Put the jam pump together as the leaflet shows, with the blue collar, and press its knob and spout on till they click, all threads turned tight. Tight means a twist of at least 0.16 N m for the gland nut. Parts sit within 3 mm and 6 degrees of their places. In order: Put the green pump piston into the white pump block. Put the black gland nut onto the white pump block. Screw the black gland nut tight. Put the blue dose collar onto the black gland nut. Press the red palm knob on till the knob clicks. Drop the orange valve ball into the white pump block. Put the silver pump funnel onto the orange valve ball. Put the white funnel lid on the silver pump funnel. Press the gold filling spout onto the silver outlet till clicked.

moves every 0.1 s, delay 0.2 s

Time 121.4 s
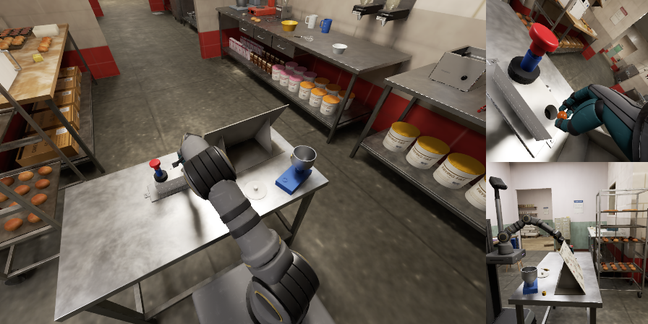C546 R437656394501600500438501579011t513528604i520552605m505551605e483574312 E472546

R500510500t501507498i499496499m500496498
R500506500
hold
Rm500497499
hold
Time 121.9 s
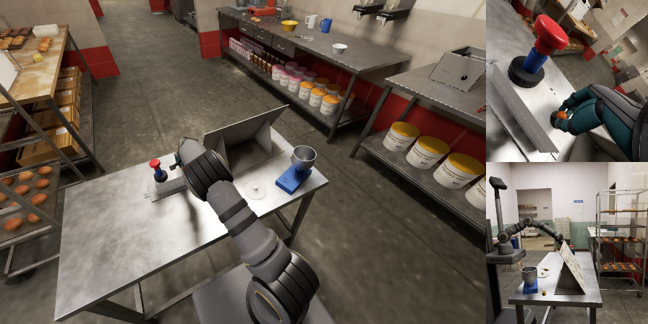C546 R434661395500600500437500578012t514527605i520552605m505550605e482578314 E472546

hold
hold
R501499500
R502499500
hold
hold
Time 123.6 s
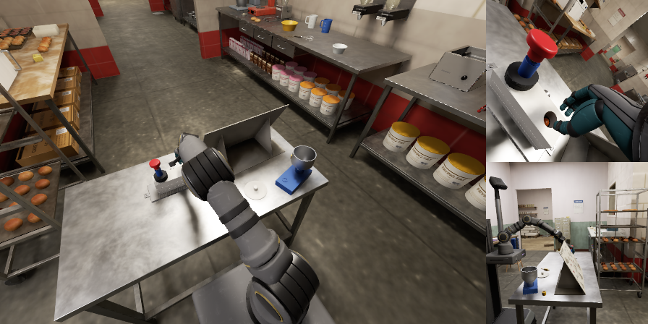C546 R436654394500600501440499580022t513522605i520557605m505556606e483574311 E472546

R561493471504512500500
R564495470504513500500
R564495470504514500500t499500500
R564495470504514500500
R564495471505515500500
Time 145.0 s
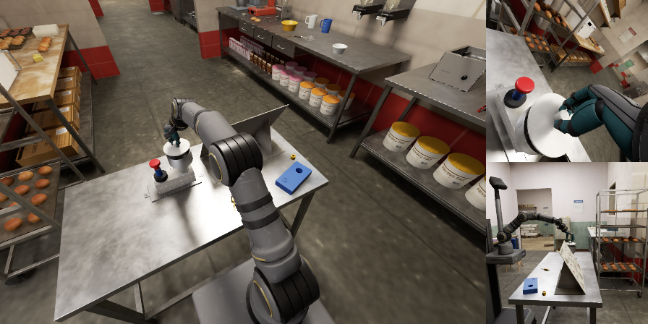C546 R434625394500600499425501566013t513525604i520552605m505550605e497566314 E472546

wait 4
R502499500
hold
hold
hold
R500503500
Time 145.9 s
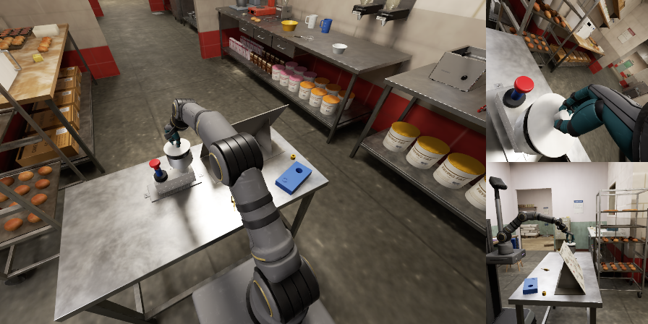C546 R434626395500600500425500566013t513525604i520552605m505550605e497565314 E472546

R500507499501499500500
R500510499
R500510499
R500508500
R500507500
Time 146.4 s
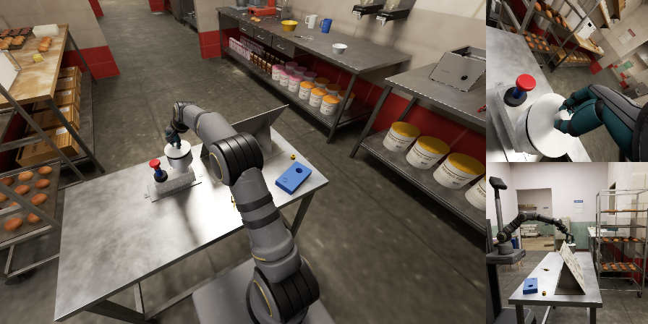C546 R434628395500600501425500566013t513525604i520552605m505550605e497566314 E472546

hold
R501502500
hold
hold
hold
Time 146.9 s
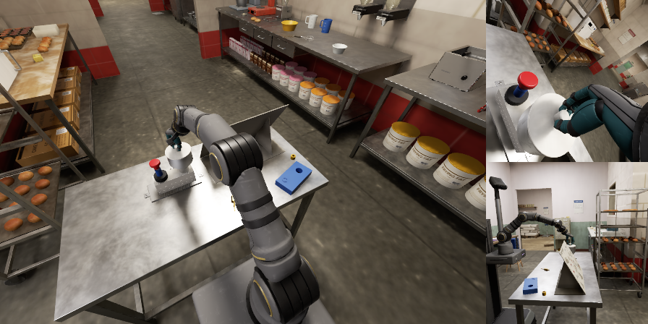C546 R434631395500600501425500566013t513525604i520552605m505550605e497566315 E472546

Rt500508498i500497499m500495498
R501498500t500499500i500499500m500499500
Ri500501500m500501500
R501497500t500499500i500502500m500502500
R501489500t500499500i500503500m500502500
R502480500500499500500t500498500i500503500m500503500
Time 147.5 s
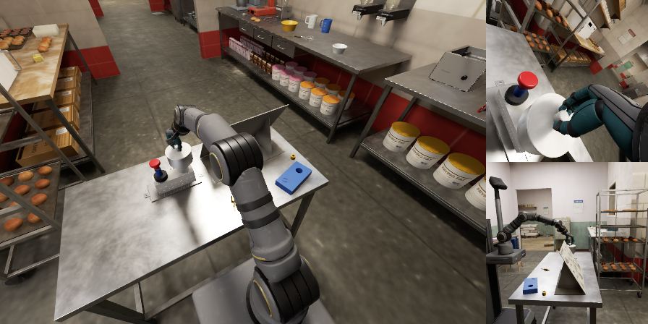C546 R434631395500600501425500566017t513523605i520553605m506552606e497566315 E472546

R507473497501494502500t500492500i500508500m500511499
R515473493501488503500t500489499i500512500m500514499
R525477488501483505500t500491500m500511500
R532483483501480505500m500505500
R539495477501479506500
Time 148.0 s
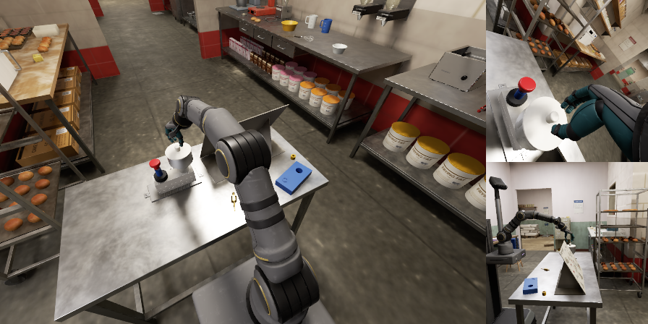C546 R437622393498600502419497559037t513515604i520563605m506564605e500563314 E472546

R543506470501479506500
R545518466501480505500
R545526465501482505500
R545534468501483505500
R545540472500483505500
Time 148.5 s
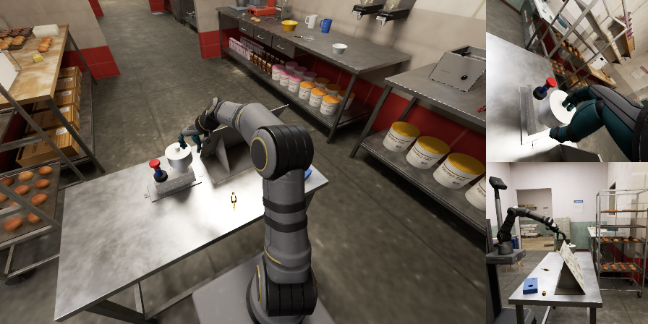C546 R454623382489599502406489532043t513511605i520567605m506567605e516555309 E472546

R543545478500483504500
R542549484500483504500
R539551489501484504500e522520522
R538553491501485504500
R536554492501488503500
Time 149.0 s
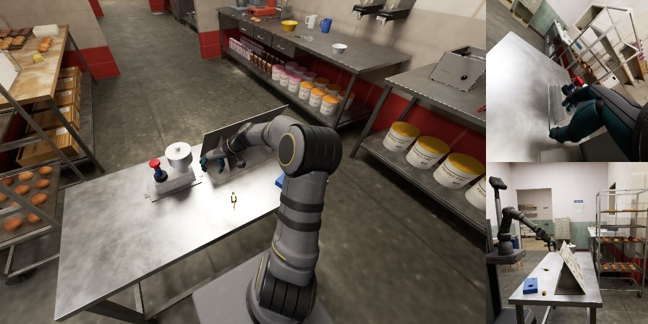C546 R473641371482598500402482507043t513511605i520567605m506567605e528556310 E472546

R535553492500490502500
R530549491500493501500
R524542492
R515532494
R508521497
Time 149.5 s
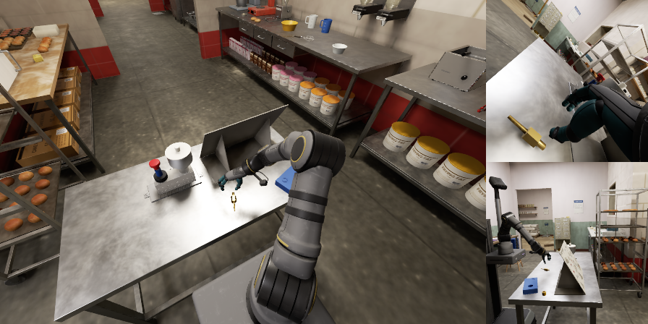C546 R488664367478597498403478490043t513511605i520567605m506567605e538568320 E472546

R503512499500500500500
hold
hold
hold
hold
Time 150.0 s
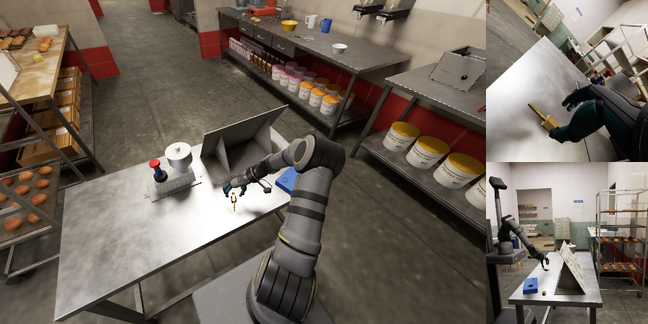C546 R490672366477597498403477490043t513511605i520567605m506567605e541574323 E472546

hold
hold
R499500500
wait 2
R499505499t500503500m500499500
R499511499t500509499i500497500m500497500
R499517499t499503500i500498500m500498500
R500518500t500505499i500497500m500498500
R500516500t500498500
R500511500t500498500
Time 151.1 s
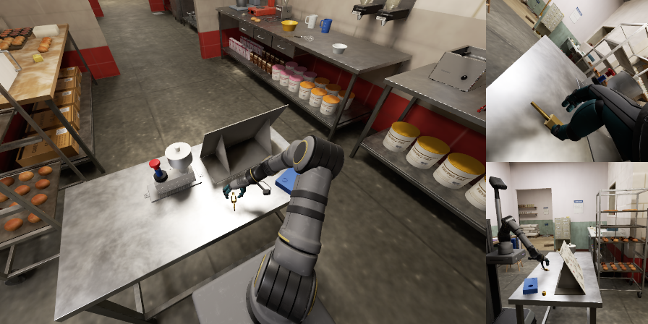C546 R490675366477597498403477490036t513517604i520565605m506565605e541576324 E472546

R500506500
hold
hold
Rt500502500i500497500m500497500
Rt500504500i500495500m500495500
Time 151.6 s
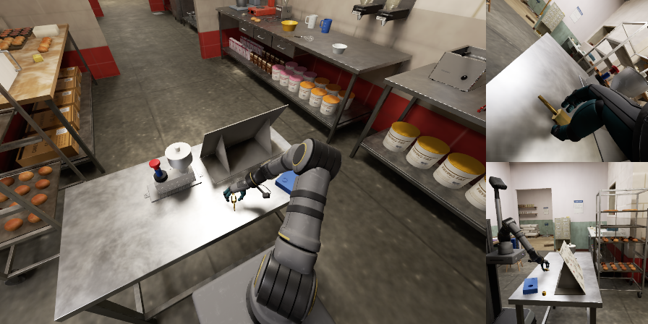C546 R490679366477597498403477490035t513516604i520564605m506564605e542579326 E472546

Ri500495500m500495500
Rt500504500i500495500m500495500
Rt500504500i500495500m500495500
Ri500495500m500495500
Rt500504500i500495500m500495500
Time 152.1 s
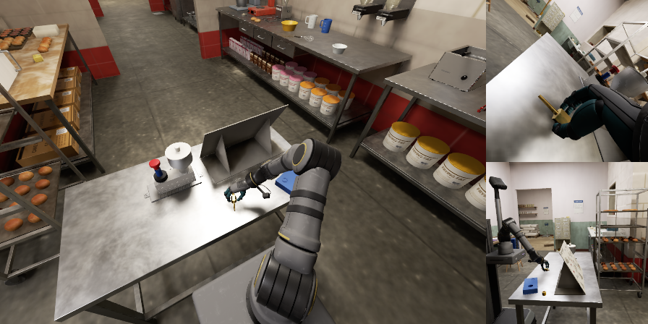C546 R490680366478597498403477490025t513520604i520557605m506558605e542579326 E472546

Rt500499500i500499500m500495500
Rt500504499i499498499m500498499
Rt501513496i499495498m499496497
Rt502520494i499491497m499493496
Rt501520493m499492496
R499498500t501518494i499490497m500491496
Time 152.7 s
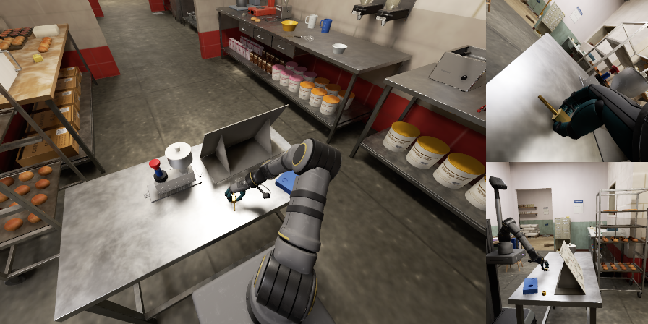C546 R490680366477597498403477490019t513522604i520553605m505553605e542579326 E472546

R499490500i498490497
R498480500500502500500
R493476501499508498500
R488477501498514497500
R483481502498519496500
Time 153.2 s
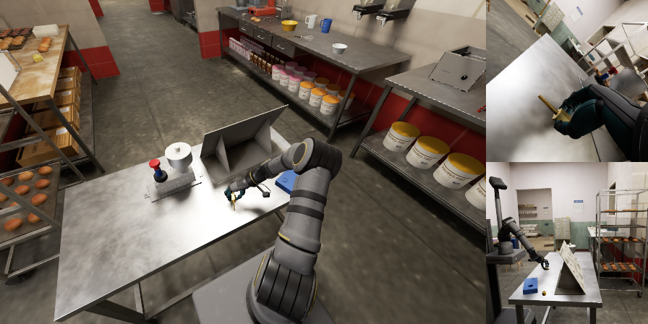C546 R490677366477597498403477490017t513524604i520553605m506553605e541577325 E472546

R481483502498521495500
R481484502498523495500
R480485502498523495500
R481485502498523495500
R480485502498523495500
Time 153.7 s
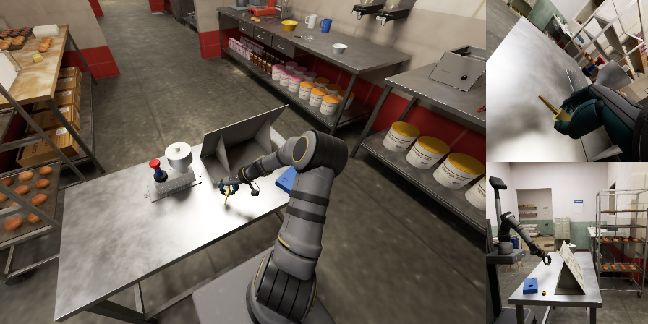C546 R483668367483599501403484517017t513524604i520553605m506553605e538567319 E472546

R480485502498522495500
R480485502498522495500
R480485502498523495500
R480485502498522495500
R482486502498521495500
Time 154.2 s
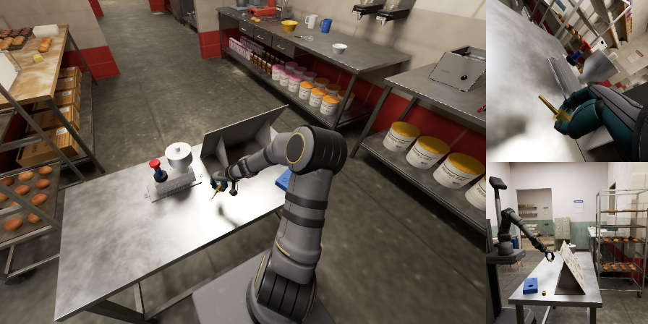C546 R475662368492600502414492550017t513524604i520553605m506553605e532559313 E472546

R484488502498518496500
R488491502499513497500
R492493502500508498500
R496496501500505499500
R499497501
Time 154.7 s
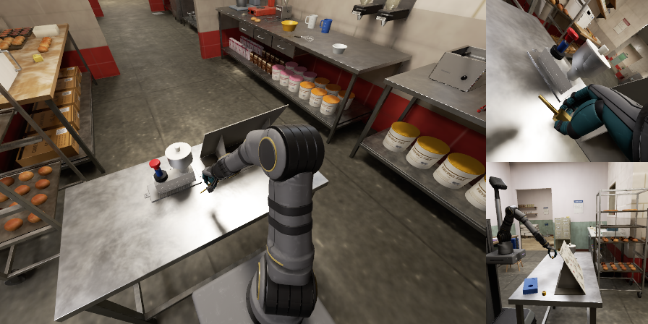C546 R467657368499600500432499573017t513524604i520553605m506553605e518553306 E472546

hold
hold
hold
hold
R500500500 B499503499
B498507496
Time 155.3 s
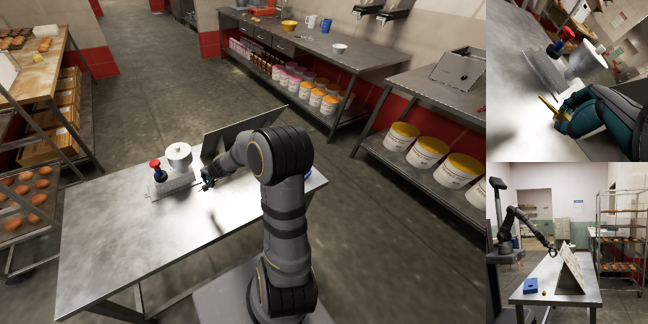C546 R466656368499600500436500576017t513524604i520553605m506553605e514552304 E472546

B496512493
B494517491
B492523488
B490528485
B488532483
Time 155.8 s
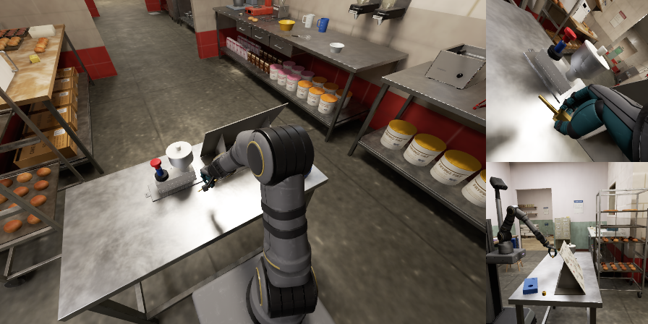C546 R466656368499600500435500576017t513524604i520553605m506553605e514552304 E472546

B487536481
B486541478
B485546476
B483550474
B482553472
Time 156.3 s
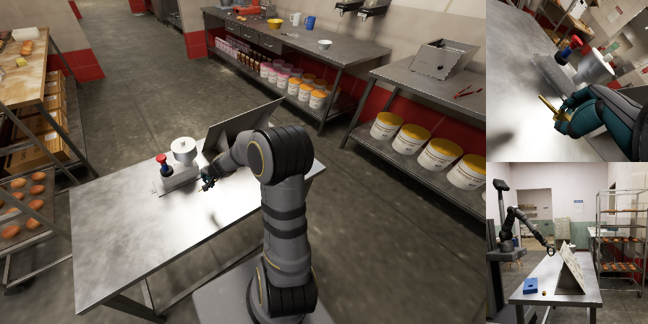C546 R466656368499600500435500576017t513524604i520553605m506553605e514552304 E472546

B481556470
B480559469
B479562467
B478565466
B478567465
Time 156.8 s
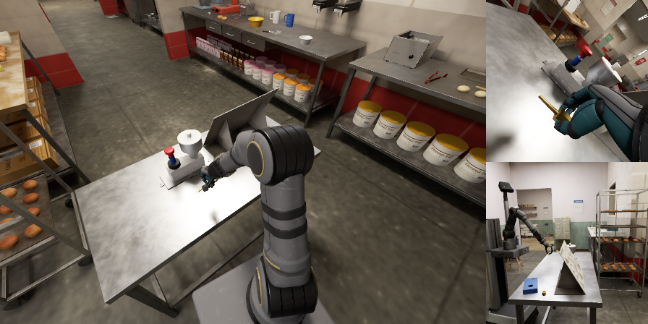C546 R466656368499600500435500576017t513524604i520553605m506553605e514552304 E472546

B477569464
B477570463
B477571462
B477572462
B476572462
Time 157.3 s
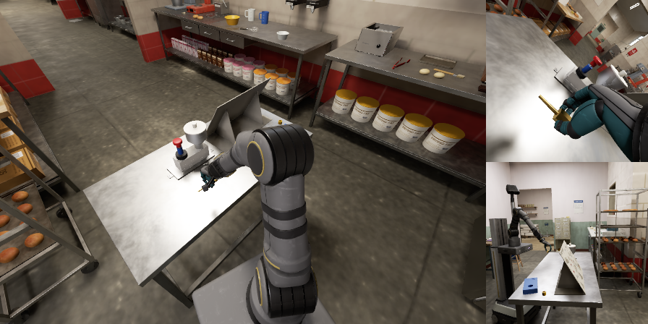C546 R466656368499600500435500576017t513524604i520553605m506553605e514552304 E472546

B476571462
B477571462
B477570463
B477569464
B477567465
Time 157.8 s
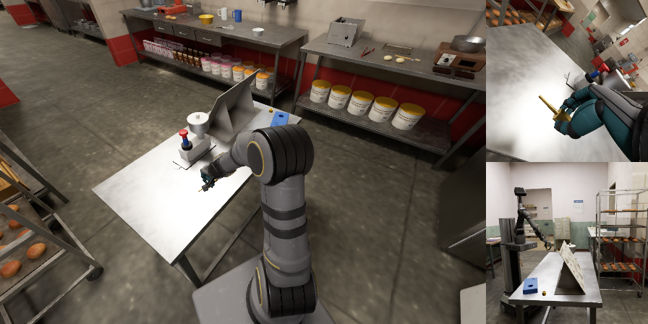C546 R466656368499600500435500576017t513524604i520553605m506553605e514552305 E472546

B478565466
B479563467
B480560468
B481557470
B482554472
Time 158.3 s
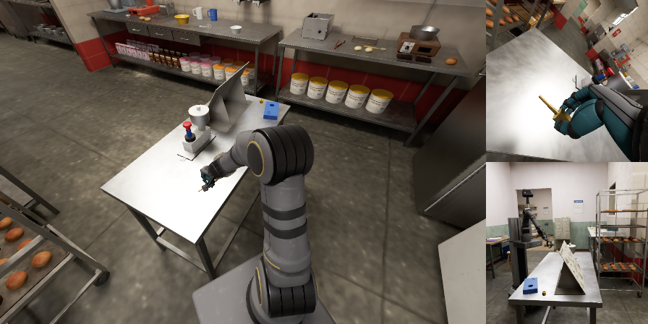C546 R466656368499600500435500576017t513524604i520553605m506553605e515552305 E472546

B483550473
B485546475
B486542478
B487537481
B488532483
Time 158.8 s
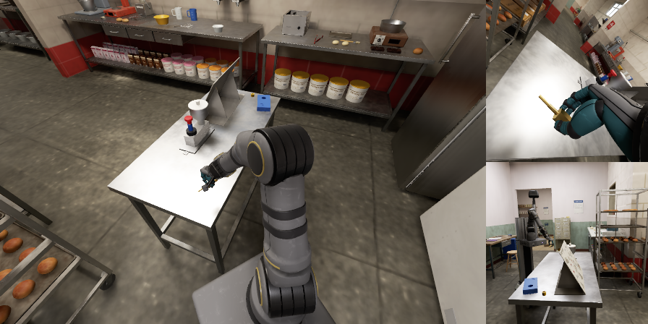C546 R466656368500600500435500576017t513524604i520553605m506553605e515552305 E472546

B490528485
B492524487
B494518490
B495513493
B497508496
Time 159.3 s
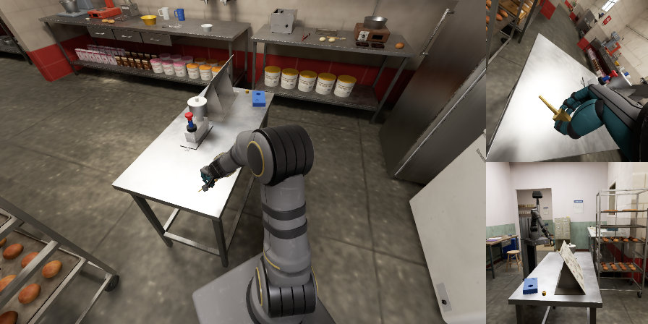C546 R467656368500600500435500576017t513524604i520553605m506553605e515552305 E472546

hold
B502504497
B505509492
B508517486
B511523481
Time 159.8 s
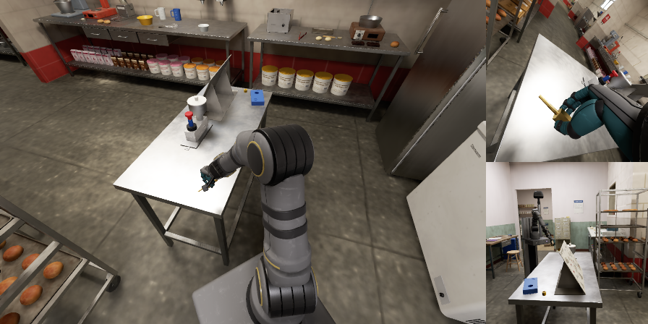C546 R466656368499600500435500576017t513524604i520553605m506553605e514552304 E472546

B514529476
B517535471
B521541466
B523546462
B525550459
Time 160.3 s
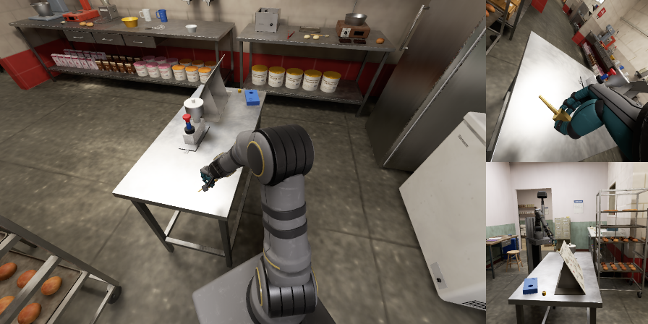C546 R466656368499600500435500576017t513524604i520553605m506553605e514552304 E472546

B528554455
B530557452
B531560450
B533563448
B534564447
